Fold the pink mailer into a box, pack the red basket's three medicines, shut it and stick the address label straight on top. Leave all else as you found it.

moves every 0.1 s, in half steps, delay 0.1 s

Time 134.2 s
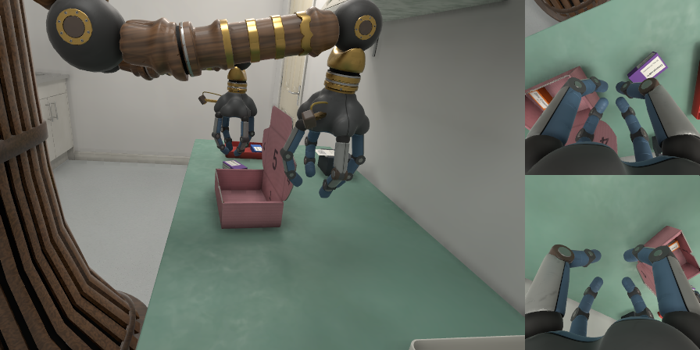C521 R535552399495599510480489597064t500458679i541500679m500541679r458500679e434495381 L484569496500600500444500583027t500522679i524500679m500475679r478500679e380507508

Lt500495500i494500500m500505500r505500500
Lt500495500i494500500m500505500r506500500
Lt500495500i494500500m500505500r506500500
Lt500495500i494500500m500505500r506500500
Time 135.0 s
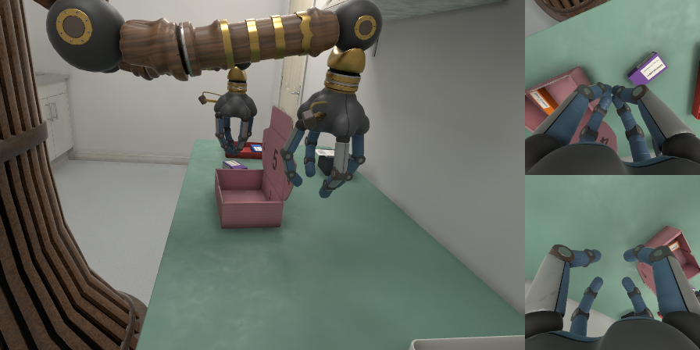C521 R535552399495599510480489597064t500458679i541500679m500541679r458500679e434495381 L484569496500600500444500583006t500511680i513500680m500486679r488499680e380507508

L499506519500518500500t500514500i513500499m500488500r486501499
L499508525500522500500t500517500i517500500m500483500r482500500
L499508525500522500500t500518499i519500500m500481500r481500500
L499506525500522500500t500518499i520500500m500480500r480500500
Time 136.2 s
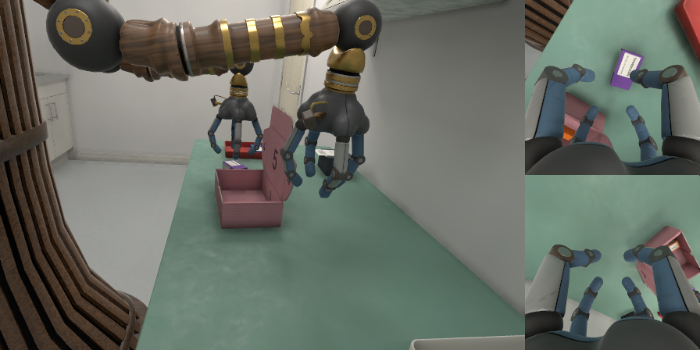C521 R535552399495599510480489597064t500458679i541500679m500541679r458500679e434495381 L485574511500600500488500599091t500555679i555500678m500445679r445500679e380507509

L499508523500522500500
L499506523500522500500
L497506523500520500500
L499506523498520499500
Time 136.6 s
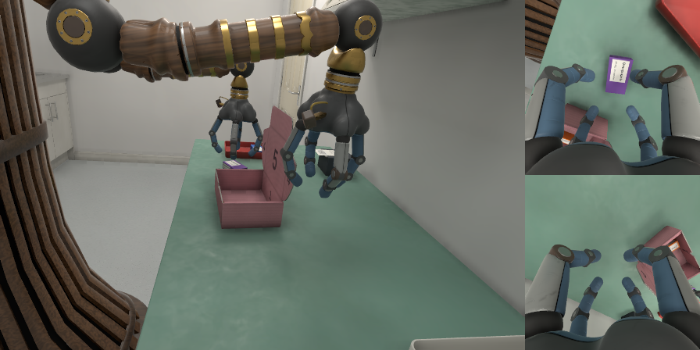C521 R535552399495599510480489597064t500458679i541500679m500541679r458500679e434495381 L485576516500600500505500600091t500555679i555500678m500445679r445500679e380507510

L499506523501520498500
L498504516501512498500
L496500505500504500500
hold
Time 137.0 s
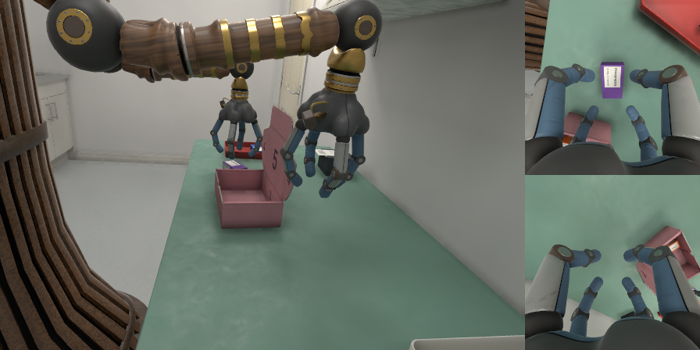C521 R535552399495599510480489597064t500458679i541500679m500541679r458500679e434495381 L485578520500600500516500599091t500555679i555500678m500445679r445500679e381507510

hold
L498518499
L498538499
L498540499
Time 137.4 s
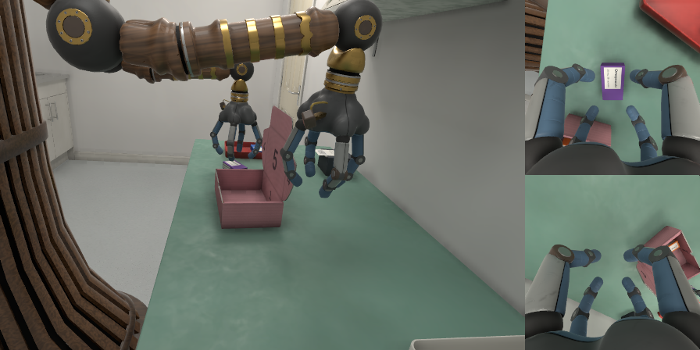C521 R535552399495599510480489597064t500458679i541500679m500541679r458500679e434495381 L485579520500600500516500599091t500555679i555500678m500445679r445500679e381507510

L496534500
L496530500
L497528501
L498524499
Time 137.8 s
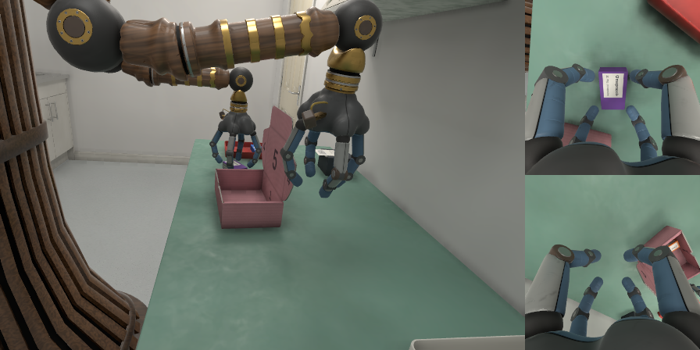C521 R535552399495599510480489597064t500458679i541500679m500541679r458500679e434495381 L485588520500600500516500599091t500555679i555500678m500445679r445500679e381507510

L498518499
L497508501
L497502501
hold
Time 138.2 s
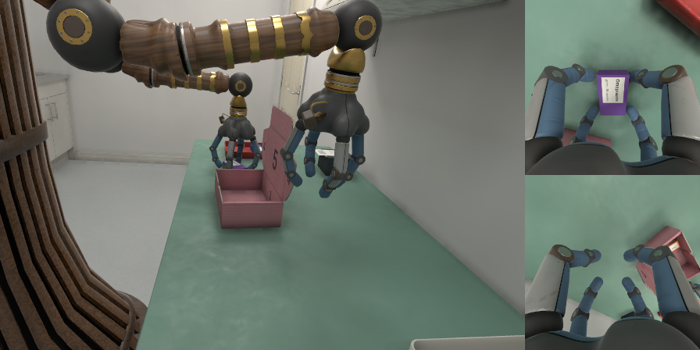C521 R535552399495599510480489597064t500458679i541500679m500541679r458500679e434495381 L485592520500600500516500599091t500555679i555500678m500445679r445500679e382507510

hold
hold
hold
L497498501
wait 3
Lt500496500i496500500m500505500r504500500
hold
Lt500496500r504500500
